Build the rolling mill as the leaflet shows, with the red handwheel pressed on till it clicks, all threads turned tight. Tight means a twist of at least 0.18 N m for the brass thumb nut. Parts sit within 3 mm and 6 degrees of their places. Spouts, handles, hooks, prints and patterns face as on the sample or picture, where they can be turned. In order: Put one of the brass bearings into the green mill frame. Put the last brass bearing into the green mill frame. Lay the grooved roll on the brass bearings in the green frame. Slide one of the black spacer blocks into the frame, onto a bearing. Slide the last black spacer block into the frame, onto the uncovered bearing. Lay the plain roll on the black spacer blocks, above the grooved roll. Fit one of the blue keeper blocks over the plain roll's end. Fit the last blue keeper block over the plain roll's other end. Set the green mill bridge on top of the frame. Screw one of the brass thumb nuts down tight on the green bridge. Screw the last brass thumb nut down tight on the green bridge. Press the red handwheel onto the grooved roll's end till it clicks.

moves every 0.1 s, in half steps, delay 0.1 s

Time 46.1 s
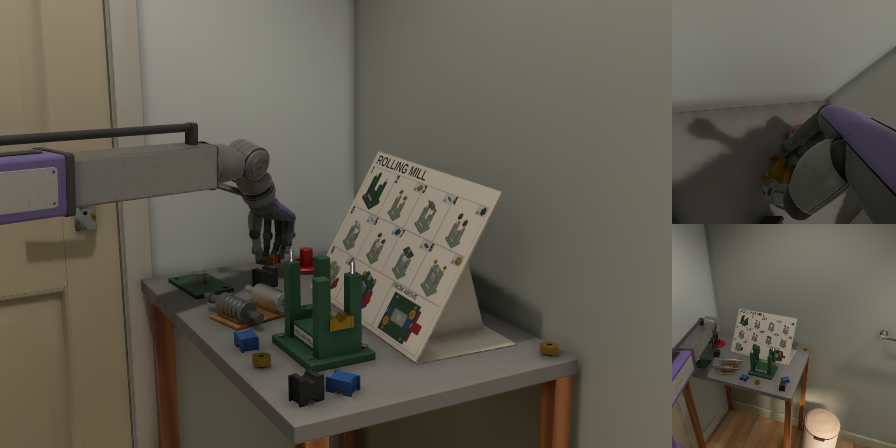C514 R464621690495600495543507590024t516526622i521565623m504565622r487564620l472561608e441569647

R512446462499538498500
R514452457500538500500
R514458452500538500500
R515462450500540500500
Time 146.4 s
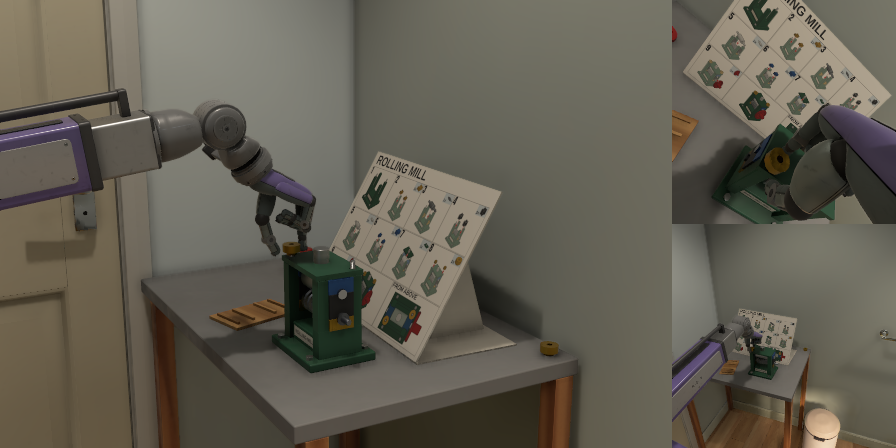C514 R480593596501600500590499544013t514525622i514574623m507533570r491528565l483531556e433546570

R471500484t500494501i501498500m500500504r500500503l500500502
R468500496i501502500m500500507r500501506l500500508
R470500511t501497500m500502511l500501510
R475500522t501500500i501504500m500503507l500501505
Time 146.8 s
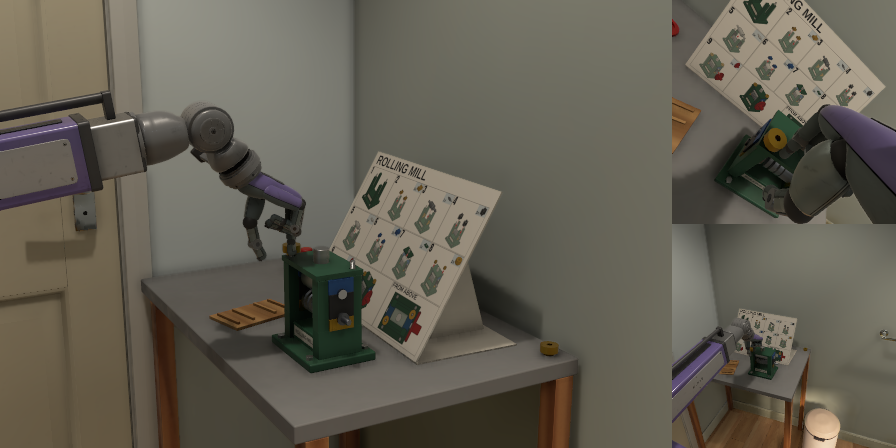C514 R475593592500600500590500544017t514520622i514571623m507532573r492528568l482531559e429546566

R481500532t501501499i501506499m500501504r500501503l500500505
R493500534t501501500i501509499m499501503r500501503l500500505
R505500531i500509499m499501505r499501503
R514498522t500501500i500511500r499501503
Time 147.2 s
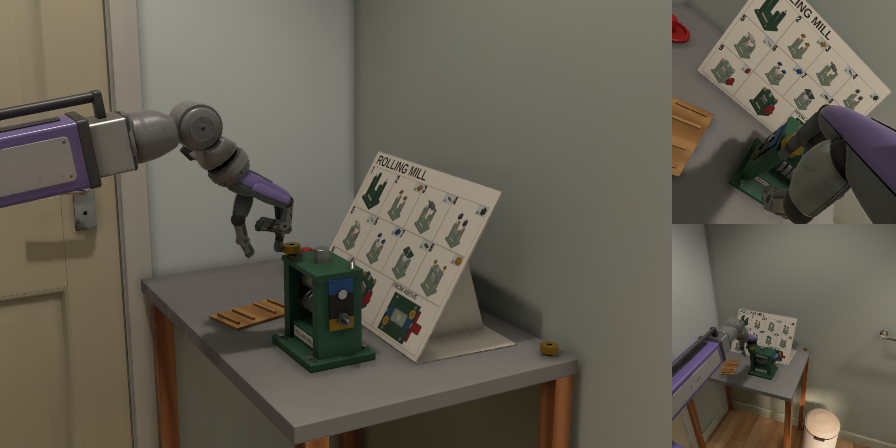C514 R471593597500600500590500544017t515520622i516569622m507534581r492530574l482531567e425546571

R523498512i499510501m500501503r499501503l501501502
R527500502i499507501m500501502r500501502
R528500488
R523498477i498502500l500501501
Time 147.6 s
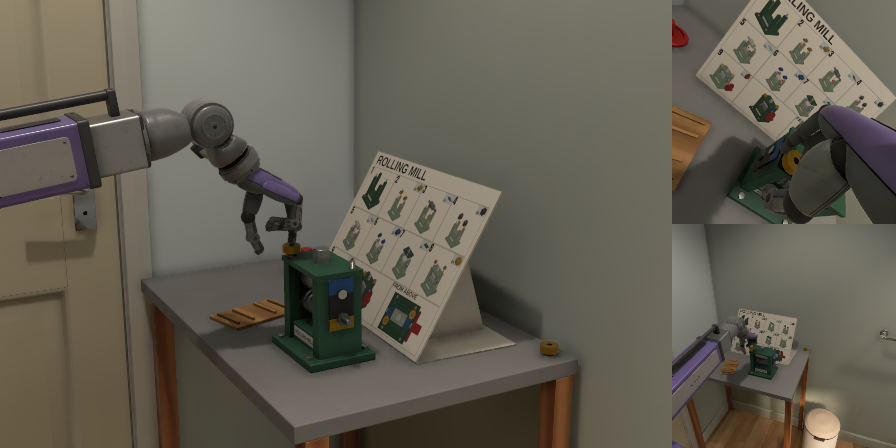C514 R475593601500600500590500545021t515521622i516578623m506536586r491531578l482532570e430546574

R513498470i499496500
R506498469i500494500
R496500471
R486500473i500494500
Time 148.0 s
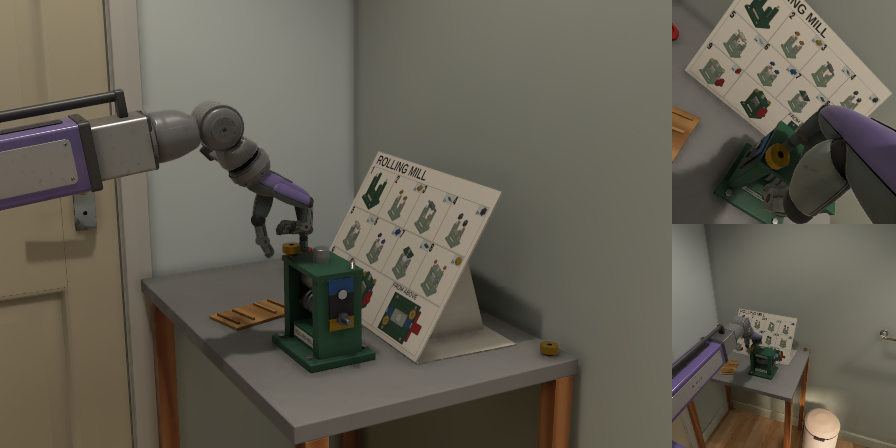C514 R479593596500600500590500545022t515521622i515579623m506536586r491532578l482532571e433546570

R476498484i500494500
R472498495i500493500
R471498508i501492500
R473498523i502492500
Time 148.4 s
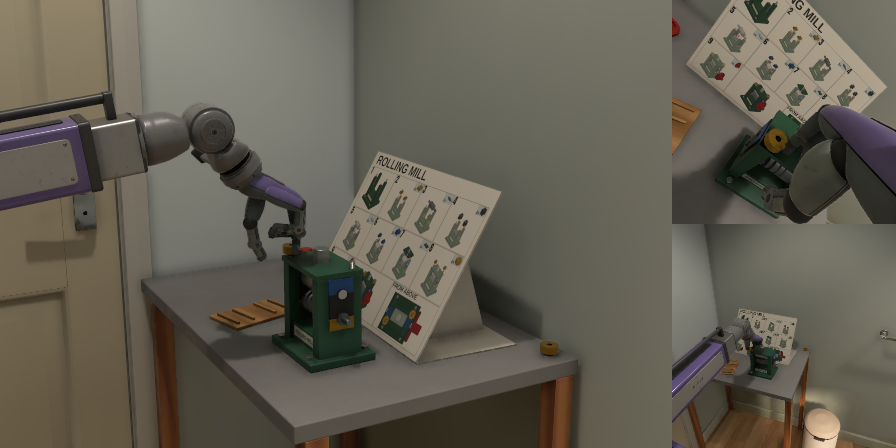C514 R476593592500600500590500544021t515521622i514578623m506536586r491532578l482532571e429546566

R480500535
R492500536i501503501
R505500531i500505501
R514498522i500506500
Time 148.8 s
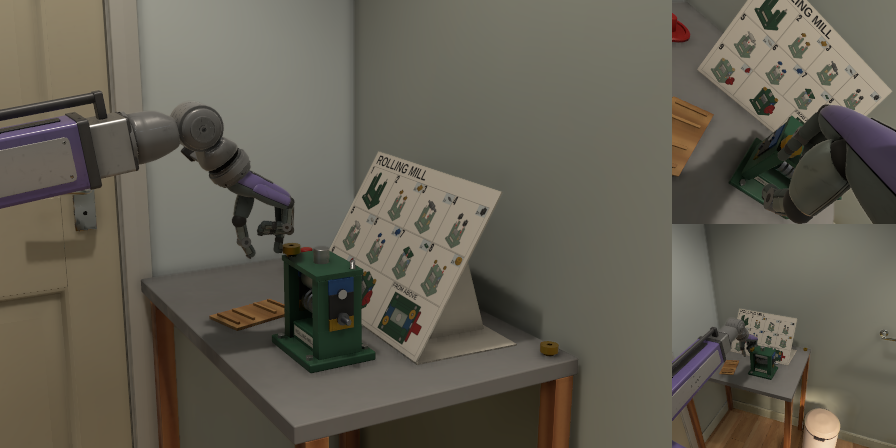C514 R471593597500600500590500544016t515521622i516567623m506536587r491532578l482532571e426546571

R521498513i499508500
R528498503i499509500
R536500493i499509500
R540500487i498507500
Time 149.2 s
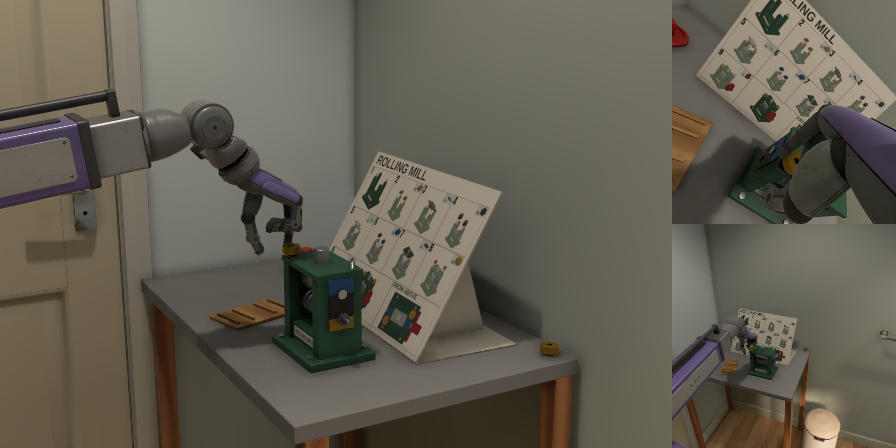C514 R475593601500600500589500545018t515521622i516571623m506536587r491532578l482532571e430546574

R528498488
Ri500499500
R499498498i500497500
hold
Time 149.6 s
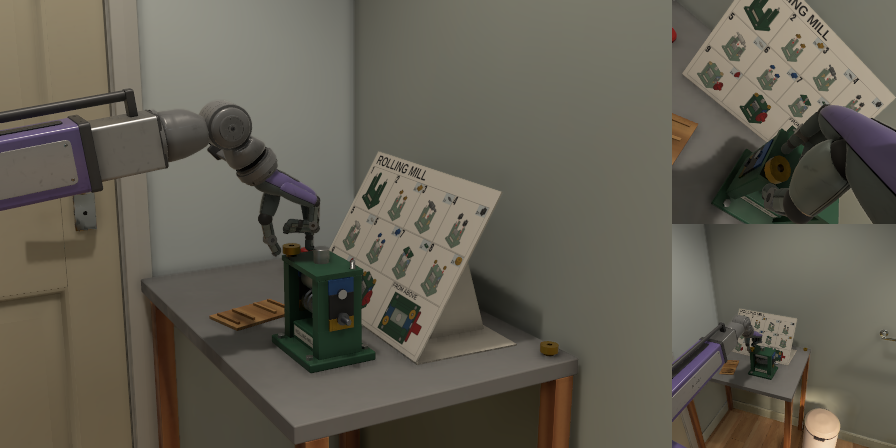C514 R481593599500600500590500545021t515521622i515578623m506536587r491532578l482532571e435546573

Ri500498500
R491498493
R484498487
R484498478
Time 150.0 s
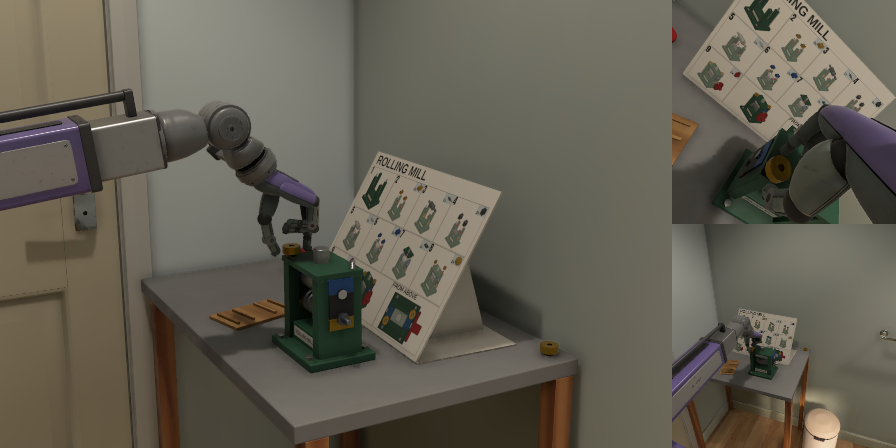C514 R481593599500600500590500545020t515521622i515575623m506536587r491532578l482532571e435546573

R491500469
R489500465
R483498470i500494500
R476498484i500493500
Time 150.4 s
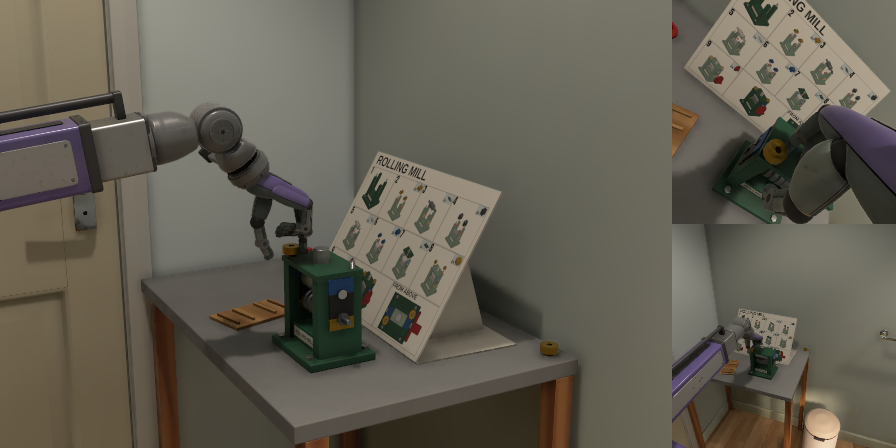C514 R478593594500600500590500545022t515521622i515580623m506536587r491532578l482532571e432546568

R472500495i501492500
R471500508i502492500
R472498521i502493500
R479498533
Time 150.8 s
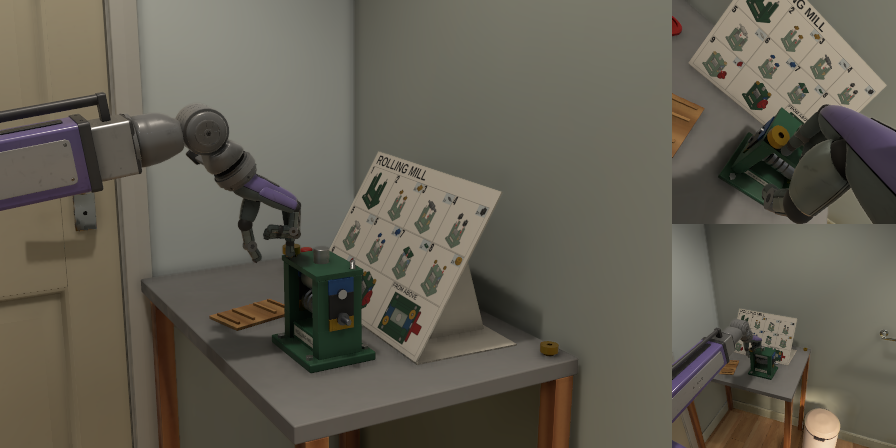C514 R474594592500600500590500544019t515521622i514573623m506536587r491532578l482532571e427547566

R491500534i501501500
R502500534i500503500
R510498533i499504500
R523498523i499504500
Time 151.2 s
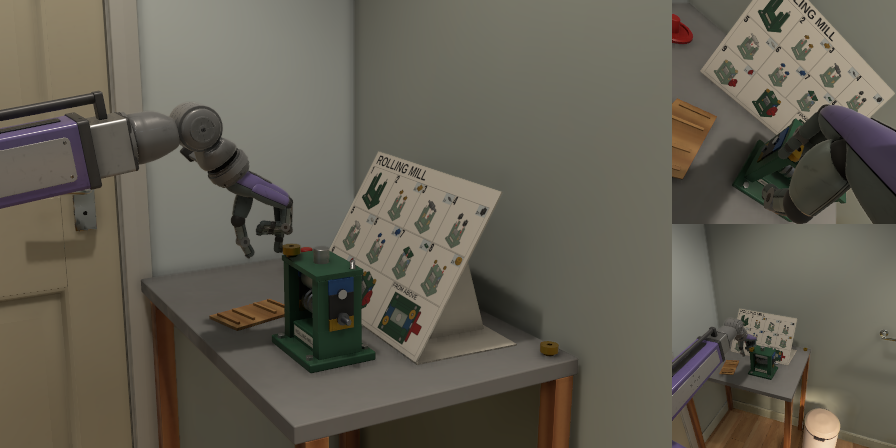C514 R471594599500600500590500544017t515521622i516570623m506536587r491532578l482532571e425547572

R535498506
R543498488
R541496478502492499500
R524498481500454500500
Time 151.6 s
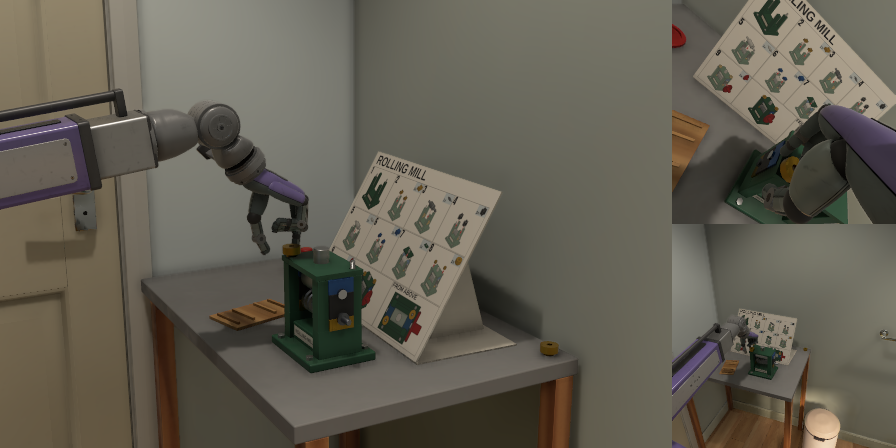C514 R478594602500600500590500545019t515521622i515574623m506536587r491532578l482532571e432546575

R507498491500412500500
R500498496500392500500
R499498498503394501500
R499498498503432501500
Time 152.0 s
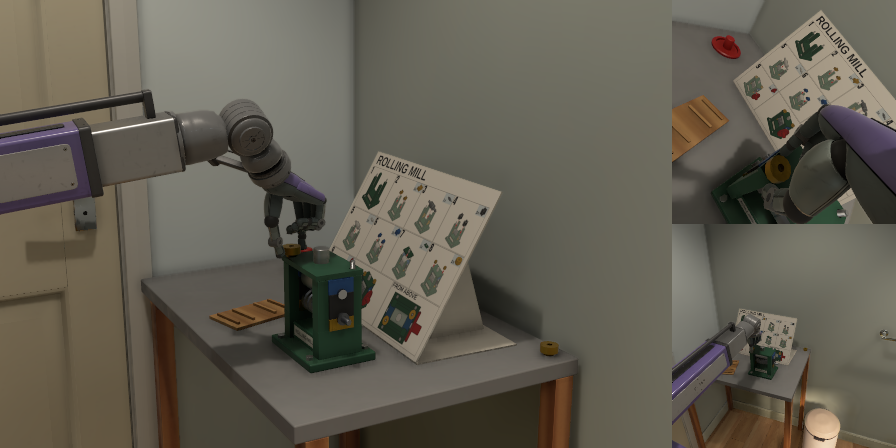C514 R481594599500600499555501584019t515521622i515574623m506536587r491532578l482532571e445546566

R499496498503474501500
R497496499
hold
Rt500502500
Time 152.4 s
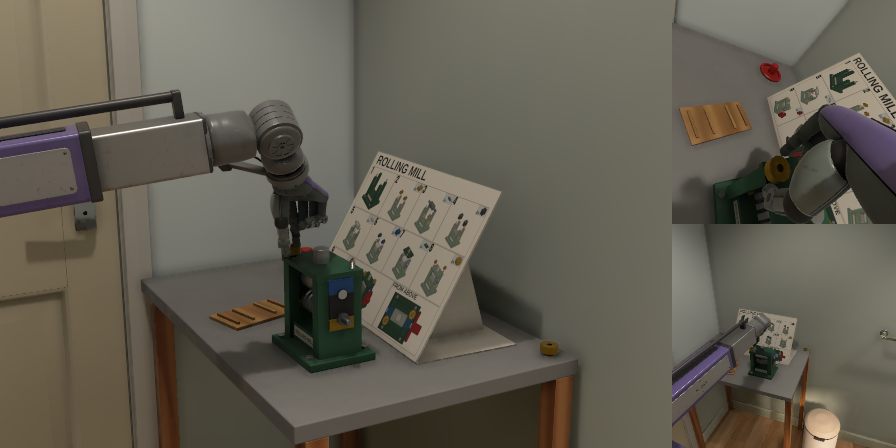C514 R481593599500600500527500596019t515521622i515574623m506536587r491532578l482532571e453546564

R499502498t500505500i500497500
hold
Rt500504500i500497500
Rt500504500i500498500
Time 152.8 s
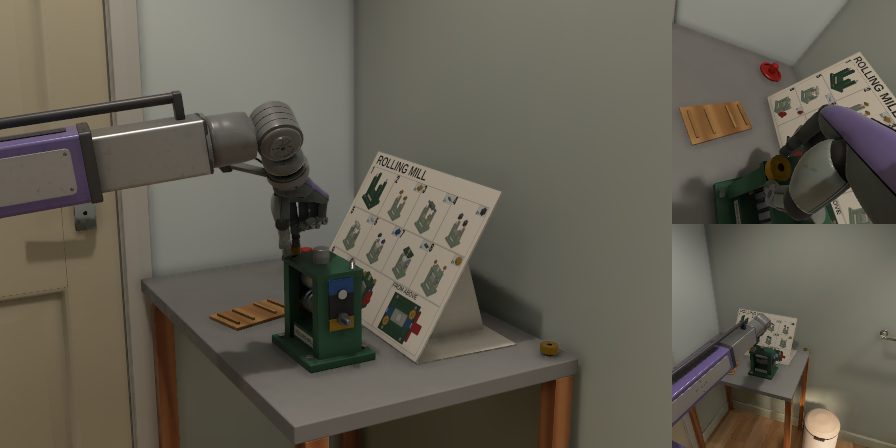C514 R481594599500600500527500596013t515526622i515571623m506536587r491532578l482532571e454546564

Ri500498500
Rt500499500i500497500
Rt500498500
Ri500497500
R499500498i500497500
Rt500501500i499500500
Rt502515496i502487497m500499498r500499498l501500499
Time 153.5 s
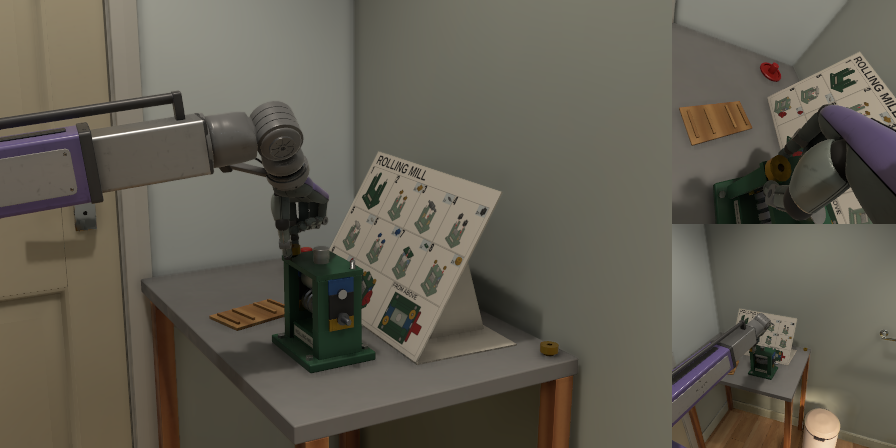C514 R481594600500600500527500596012t515525622i515568623m506536587r491532578l482532571e454546564

Rt503528490i504473492m500498496r500499496l502499496
Rt504536483i506464485m500498496
Rt504534484m500498496r500499496l502499496
R497498499500508500500t504530486i506468488m500498496r500499496l502499496
R496498500500546500500t505528488i504471490m501499496r500499496l501499496
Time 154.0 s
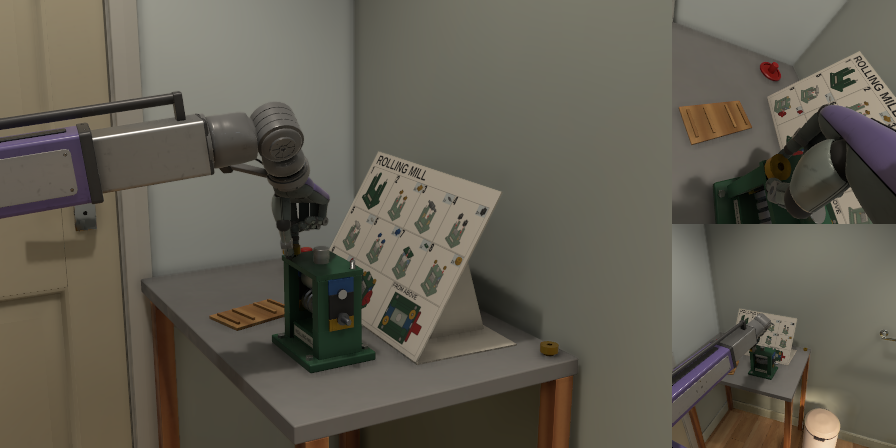C514 R482594599500600500527500596006t514529621i516565623m506534582r492531575l483531566e454547564

R496498500500586500500t507531486i505468488m501499496r500499496l501499496
R497498499499608498500t506528488i505472490m500499496r500499496l501500496
R497498499499612498500t507531486i506468488m500499496r500499496
R497498499499612498500t507534483i507465485m500499496r500499496
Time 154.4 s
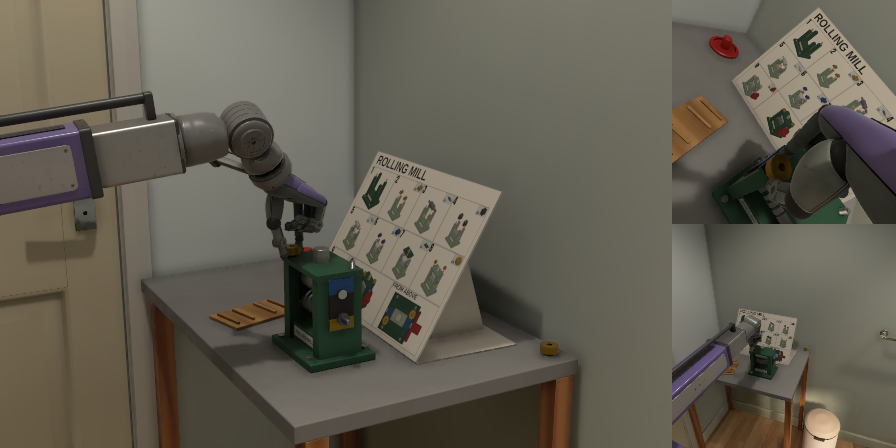C514 R481594599499600500572501569006t513528621i515565623m507533577r492529570l484530561e441547568

R498498501500614500500i507465486m500499496r500499496l500500498
R498498501499612498500m500500496r500500496
R498498501497612499500r500500496l500501499
R500498500497612499500
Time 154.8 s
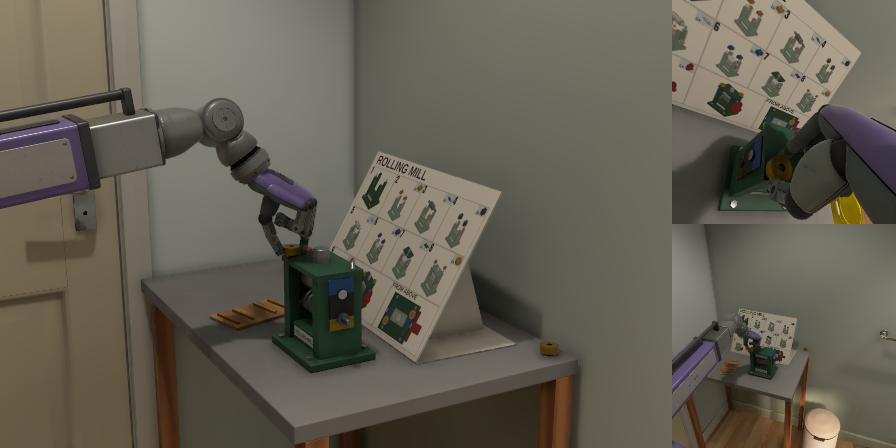C514 R481594599499600501600501495005t513529621i515565623m507532573r492528567l484530557e432547584

R500496500498612501500
R499496498498612501500
R499496498498608501500
R497496499498570501500t511533484m500500499r500501498
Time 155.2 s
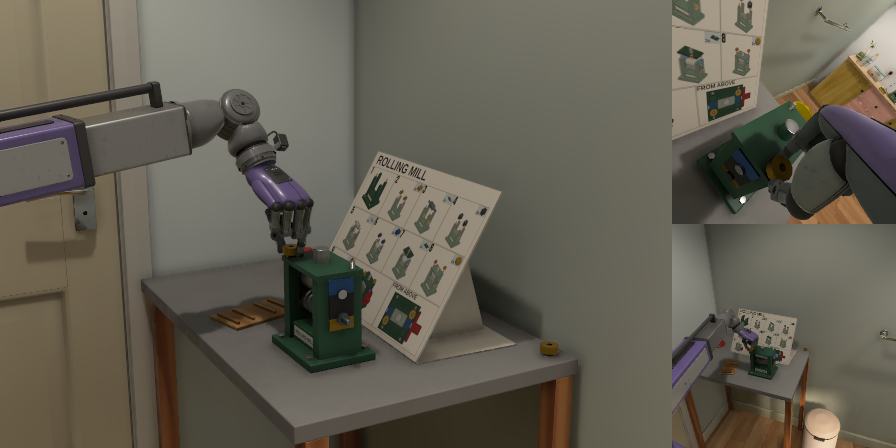C514 R481594599500600501565501424004t511529621i515565622m507532571r492528565l483531557e440546603

R497496499
Rt516533484m500500499
hold
R497496499501506502500t517533483
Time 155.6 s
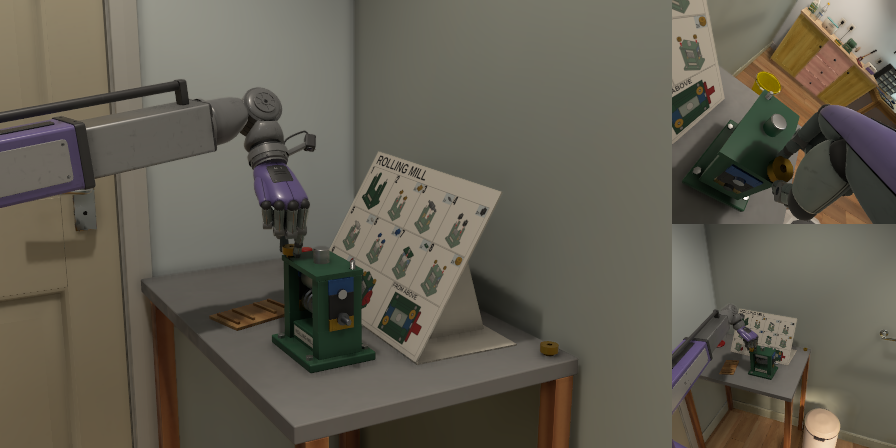C514 R482594599501600500539500408003t507530621i516564623m507532570r492529564l483531556e446546609

R497496499501530502500
R497496499500552500500
R497496499500542500500t517534483i506467486
hold
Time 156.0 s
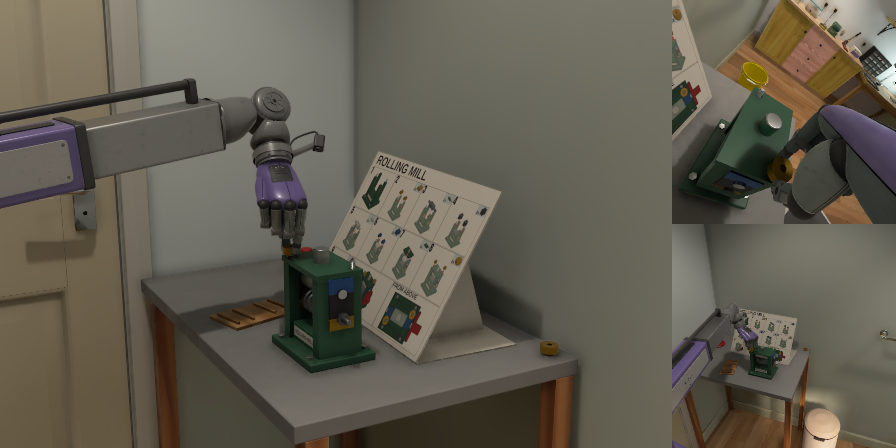C514 R482594599501600500521500402003t508530621i516564623m507532570r492529564l483531556e451546611

Rt519534483
hold
Rt515527489i503475492
Rt506510498i501491498r500500499
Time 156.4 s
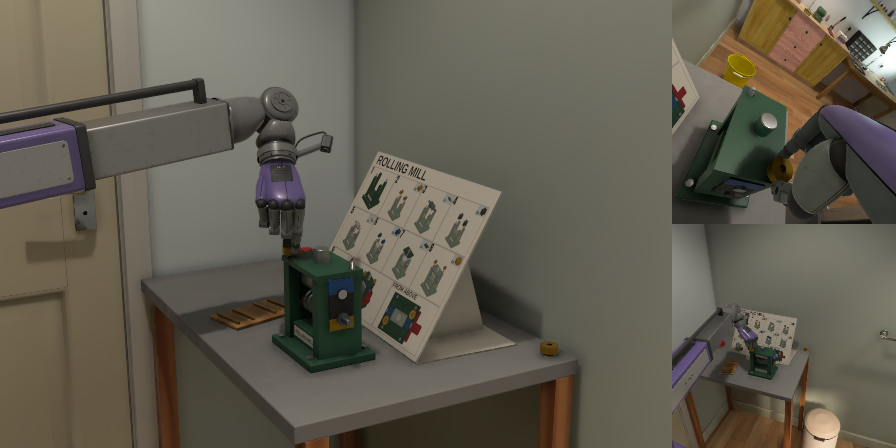C514 R482594599501600500514500401003t508530621i516564622m507532570r492529564l483531556e453546611

R496494502t499500500i501500500r500499500l499500500
Rt500499500i501500500r499500500l500500499
Rr500501500l501500500
Rt501499500i500499500r500501500l501500500
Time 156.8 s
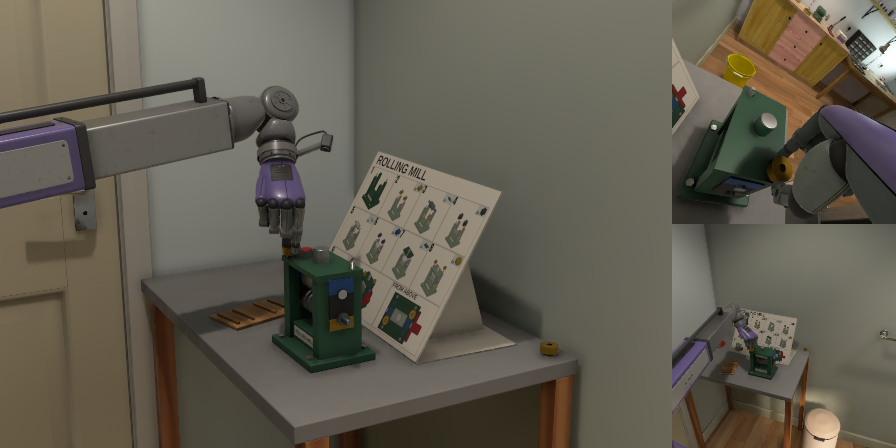C514 R481594600501600500514500401006t507529621i516567623m507532570r492529565l483531556e453546612

Rt500497500i500501500
Rt502493500i499506500m500500504r500500503l500500502
R498496496t505491501i499511500m500501507r500500506l499500508
R498488496m500500509r499500506l499500506
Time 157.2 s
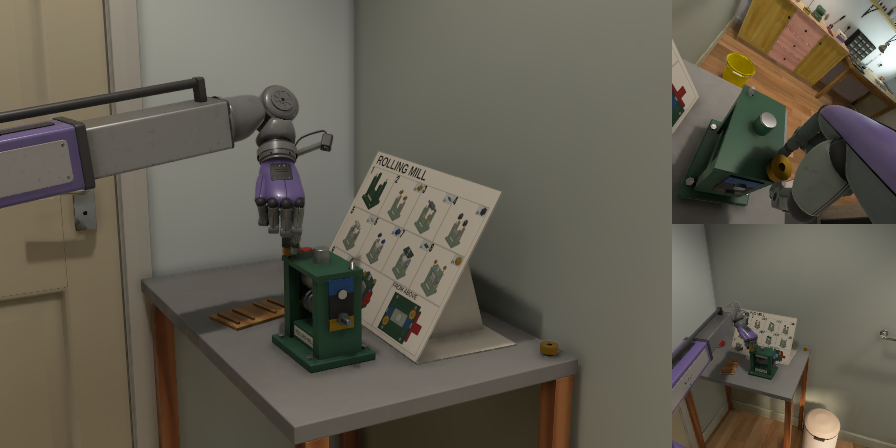C514 R481594600500600500514500401013t509524621i516572623m507532572r492529567l483531557e453546612

R498480496t504497501i499504500m499502509r499500506l500501509
R499476498t503500500i500499500m499503509r499500505l500501505
R499478498m500502504r500501503l500502504
R499486498i500497500m500501503r500501502l500501502
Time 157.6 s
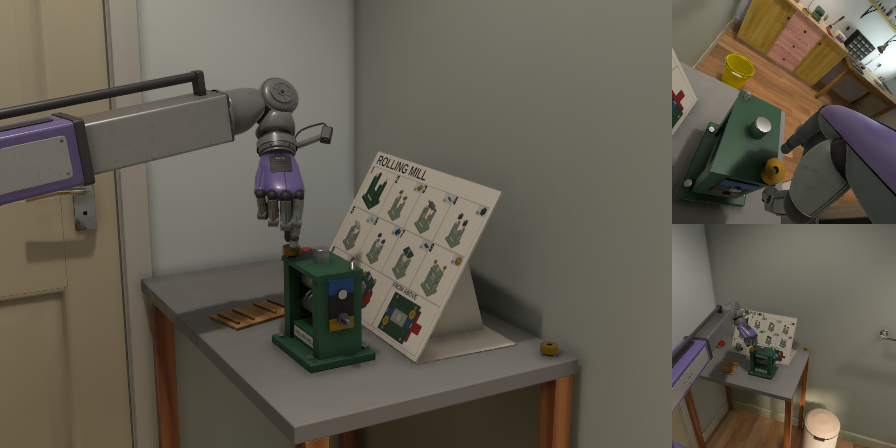C514 R481590600500600500513500401022t514519622i515578623m506535584r491530575l482532566e453543612

Rm500501502r500501502l500501502
Rr500501502
Rl500500502
R500498496m500501501l500500503
R501494491l500500502
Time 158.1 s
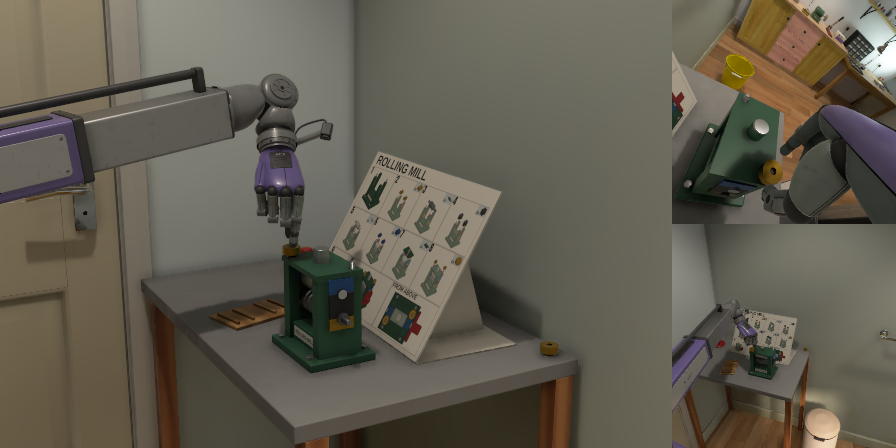C514 R481589600500600500514500401021t515520622i515575623m506536586r492531578l482532569e453542612

R504492483
R512488462
R521488439
R527492416500506500500
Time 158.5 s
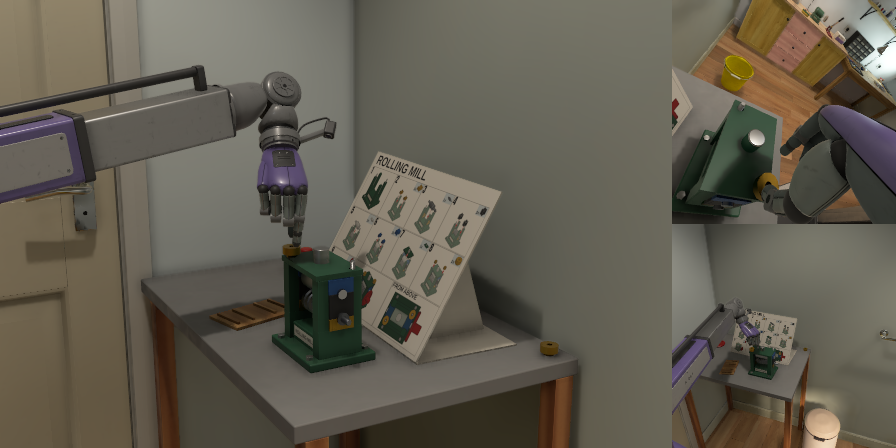C514 R483587594500600500514500401021t515520622i515575623m506536587r492531578l482532570e454541609

R531496404500512500500
R533502399500520500500
R533506401500526500500
R528506414500524500500
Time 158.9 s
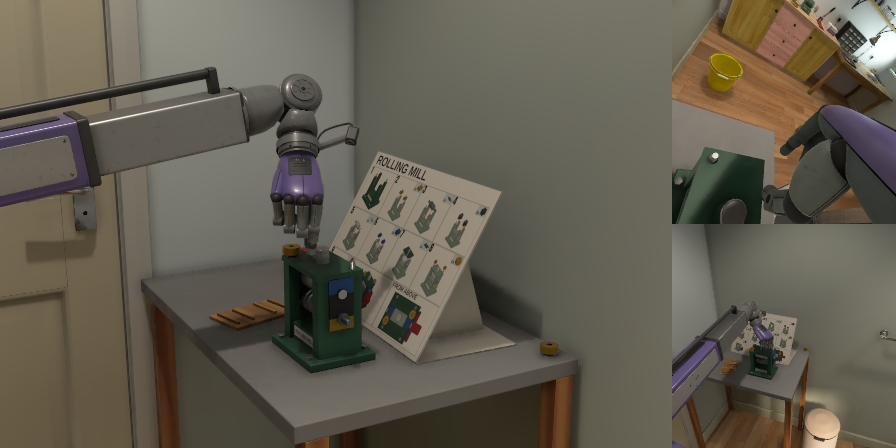C514 R490588574500600501503501400021t515520622i515575623m506536587r492531578l482532570e462540593

R521506432500520500500
R513504455497514499500
R507502475497508499500
R502498488
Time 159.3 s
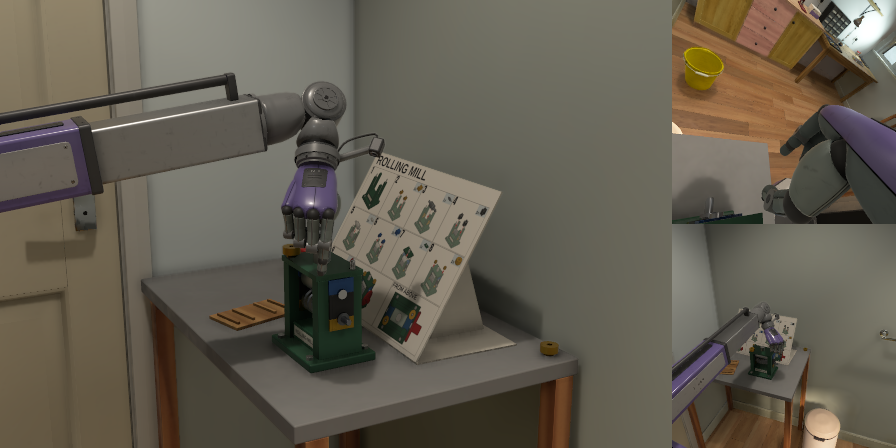C514 R494589562500600500490500401021t515520622i515575623m506536587r492531578l482532570e470542581

hold
hold
hold
B504500500
B515501500
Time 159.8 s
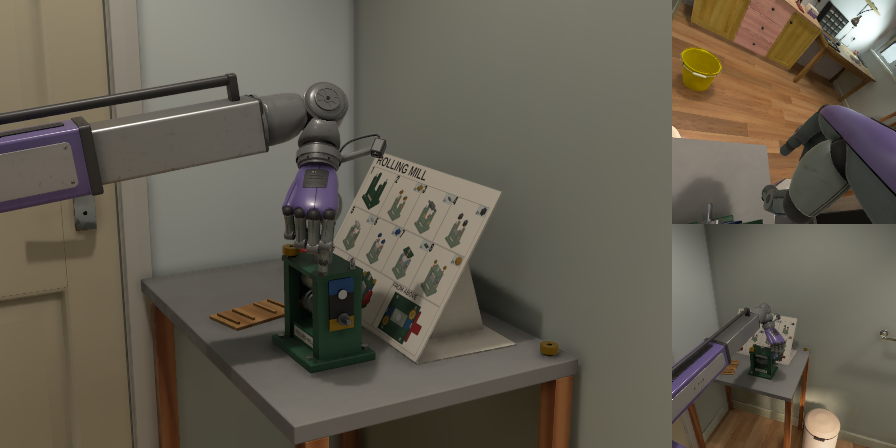C514 R495589561500600500489500401021t515520622i515575623m506536587r492531578l482532570e471542580

B529501500
B540502500
B544502501
B540502501
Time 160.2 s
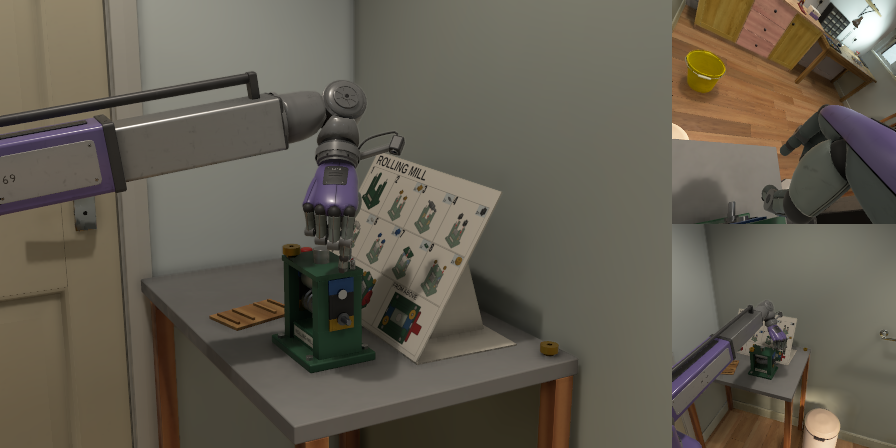C514 R504589565500600500489500401021t515520622i515575623m506536587r492531578l482532570e480542584

B530501500
B515501500
hold
hold
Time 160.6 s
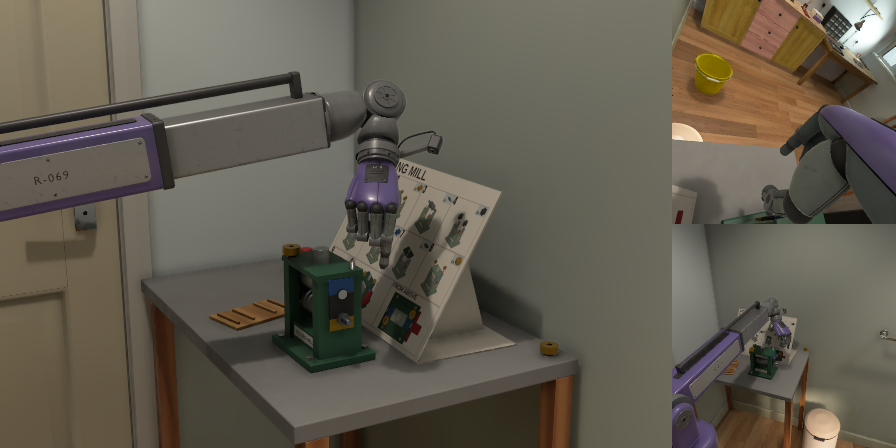C514 R517589571500600500489500401021t515520622i515575623m506536587r492531578l482532570e492542590

hold
hold
hold
hold
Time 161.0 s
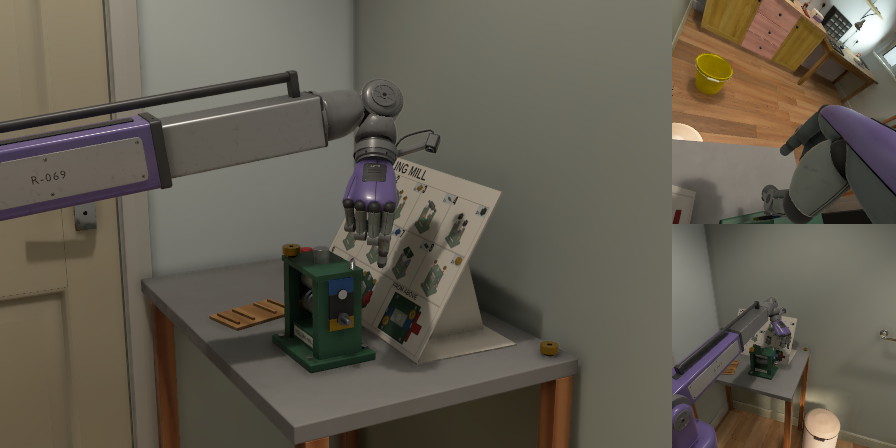C514 R516589571500600500489500401021t515520622i515575623m506536587r492531578l482532570e492542590

hold
R506494498501496497500
R514488498505492496500
R537482499509486492500
R556480500512478486500
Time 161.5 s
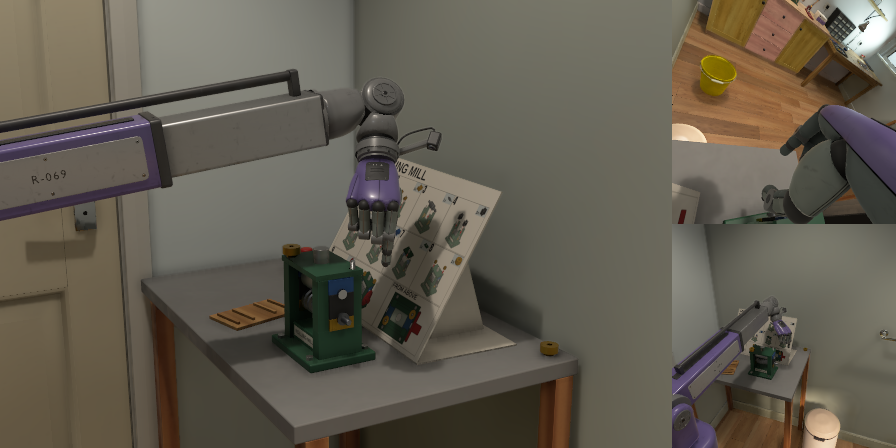C514 R518588571501600501492501400021t515520622i515575623m506536587r492531578l482532570e492541589

R572484500514472483500
R578490499518470481500
R582498497518468481500
R581508500518468481500
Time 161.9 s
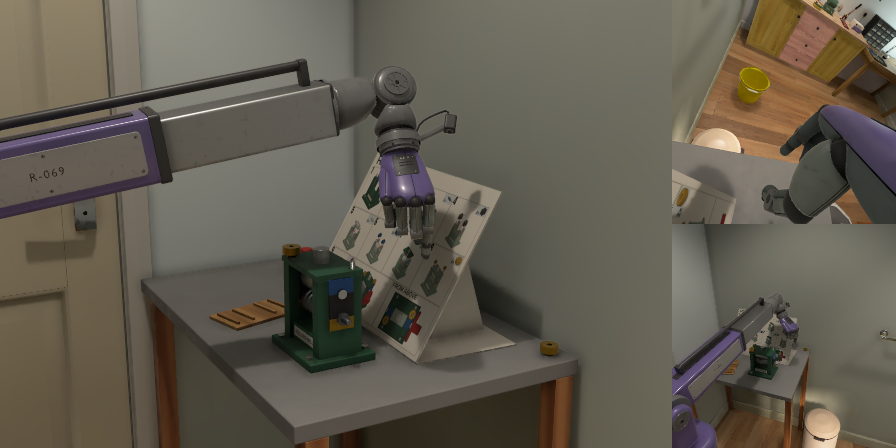C514 R532585572510599512511511401021t515520622i515575623m506536587r492531578l482532570e497537585

R581516500517468479500
R578522499517468479500
R575530498517468479500
R572536500518470481500
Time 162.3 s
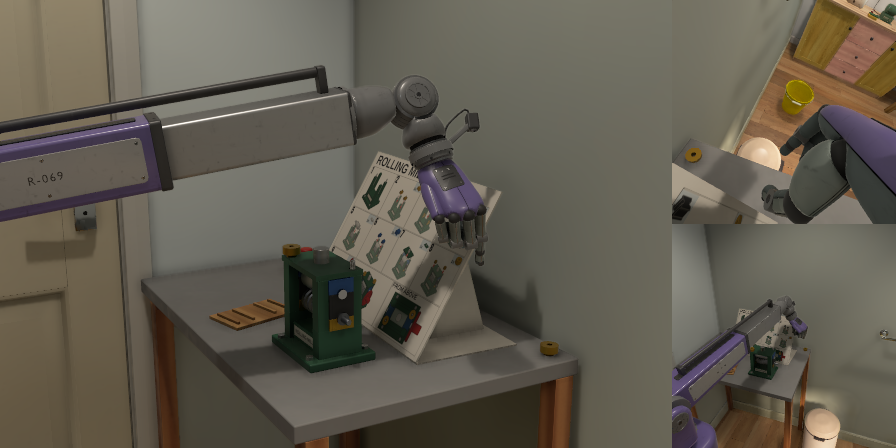C514 R550588573518594528536520409021t515520622i515575623m506536587r492531578l482532570e503540576

R570544500518470481500
R566550502517468479500
R559558501517468479500
R554564503518470481500
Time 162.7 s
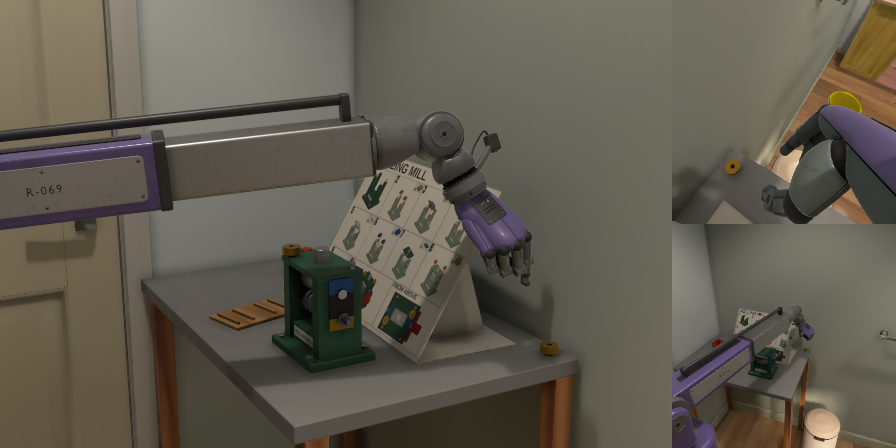C514 R565598574521587544558524422021t515520622i515575623m506536587r492531578l482532570e511550567

R549572507517474484500
R546582511513480486500
R535578515
R522568521503496497500
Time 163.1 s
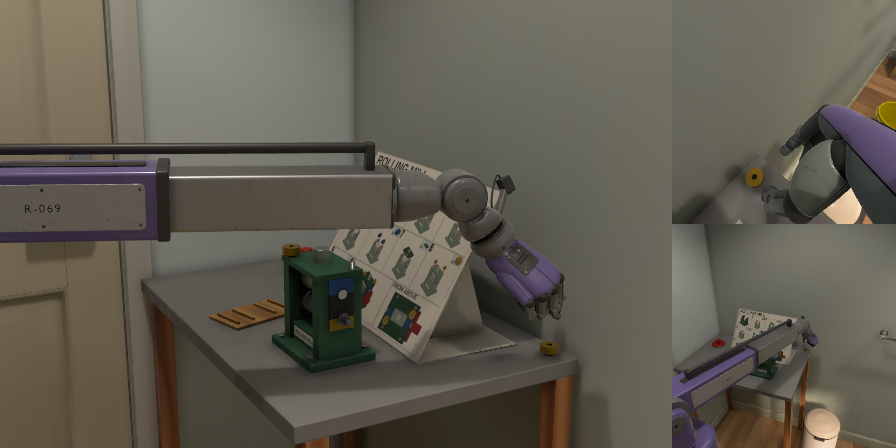C514 R577613577521579557575525438021t515520622i515575623m506536587r492531578l482532570e518567559

R511544519
R504524514
R501508506
hold
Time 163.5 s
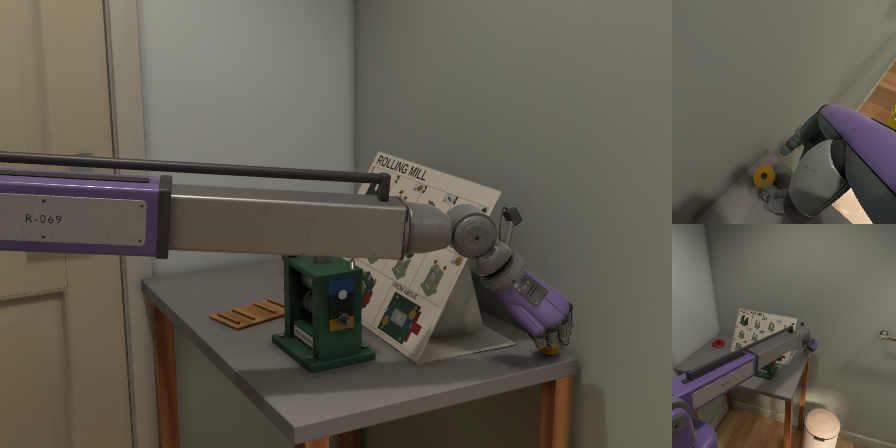C514 R580623580521578558576524440021t515520622i515575623m506536587r492531578l482532570e521577562

hold
hold
R501506506
R504514514
R504520515500502500500
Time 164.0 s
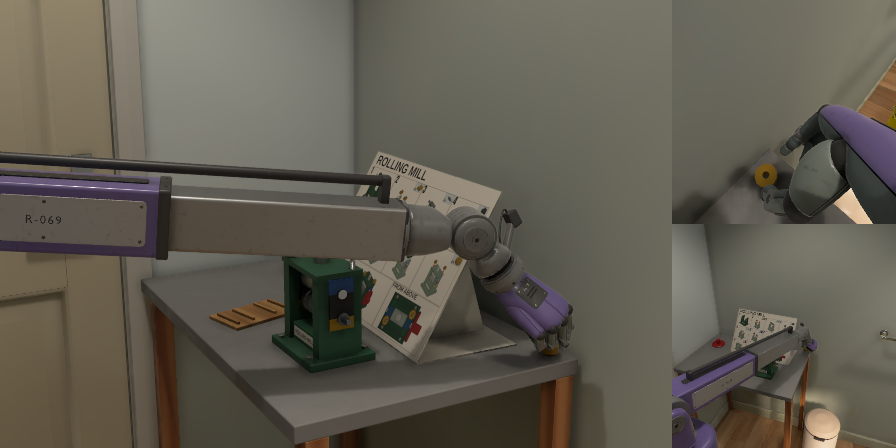C514 R580624581521578558576524440021t515520622i515575623m506536587r492531578l482532570e521578563

R506518513
R505514511
R501510508
R500504504
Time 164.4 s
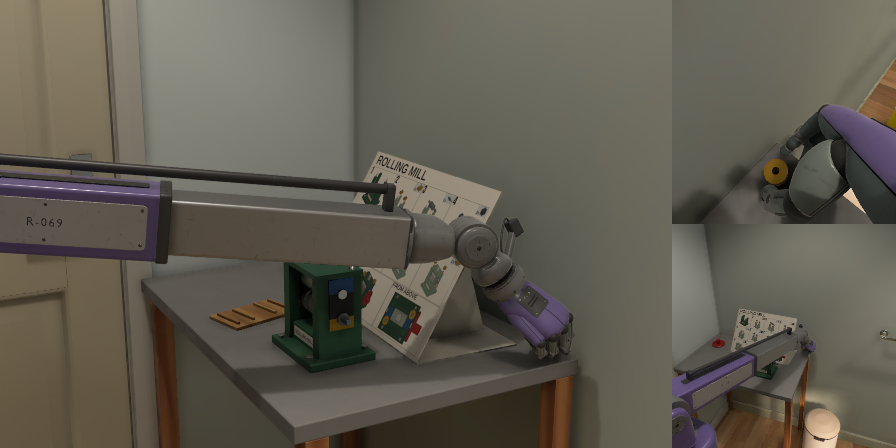C514 R582629584522578558575524439021t515520622i515575623m506536587r492531578l482532570e523581566

hold
hold
hold
R498498501t500503500i500494500
R498500501t500504500i500493500
